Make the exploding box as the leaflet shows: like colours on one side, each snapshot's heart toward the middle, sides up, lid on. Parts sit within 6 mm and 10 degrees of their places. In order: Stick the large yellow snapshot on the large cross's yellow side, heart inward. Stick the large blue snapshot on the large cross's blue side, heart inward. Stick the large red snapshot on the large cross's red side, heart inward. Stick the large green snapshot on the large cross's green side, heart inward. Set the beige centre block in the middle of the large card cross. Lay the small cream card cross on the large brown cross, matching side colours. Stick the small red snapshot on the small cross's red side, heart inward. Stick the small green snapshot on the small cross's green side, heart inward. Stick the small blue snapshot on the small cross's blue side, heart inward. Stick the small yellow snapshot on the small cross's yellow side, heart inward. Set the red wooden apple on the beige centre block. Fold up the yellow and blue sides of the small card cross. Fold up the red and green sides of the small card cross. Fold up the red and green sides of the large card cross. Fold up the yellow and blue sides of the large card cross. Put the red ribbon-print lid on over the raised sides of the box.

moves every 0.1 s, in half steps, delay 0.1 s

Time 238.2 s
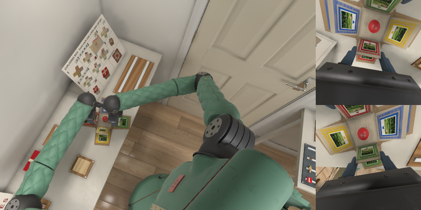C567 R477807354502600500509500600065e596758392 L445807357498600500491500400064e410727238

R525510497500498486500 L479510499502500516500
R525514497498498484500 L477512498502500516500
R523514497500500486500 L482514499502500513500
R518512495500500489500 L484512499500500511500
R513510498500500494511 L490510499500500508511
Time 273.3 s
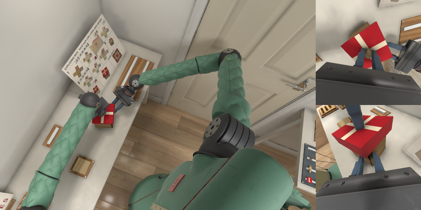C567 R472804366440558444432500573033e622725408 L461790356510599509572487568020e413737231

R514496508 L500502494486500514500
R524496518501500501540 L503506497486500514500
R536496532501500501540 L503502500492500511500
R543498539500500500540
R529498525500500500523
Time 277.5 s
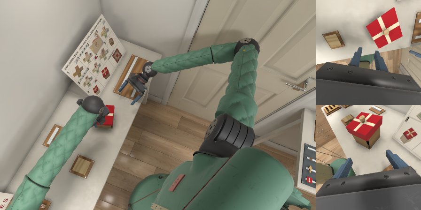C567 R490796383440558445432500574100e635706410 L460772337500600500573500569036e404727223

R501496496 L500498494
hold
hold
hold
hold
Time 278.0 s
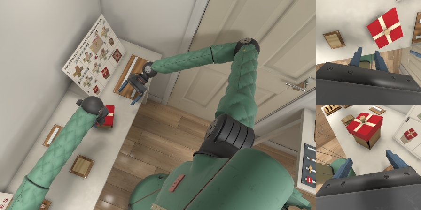C567 R489796382440558445432500574100e635706410 L459772336500600500573500569036e404727223

hold
hold
hold
hold
hold
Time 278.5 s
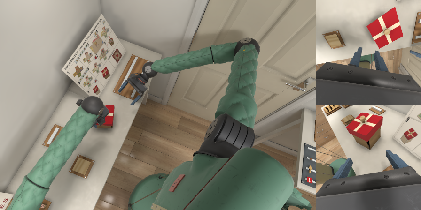C567 R490796382440558445432500574100e635706410 L460772336500600500573500569036e404727223

done
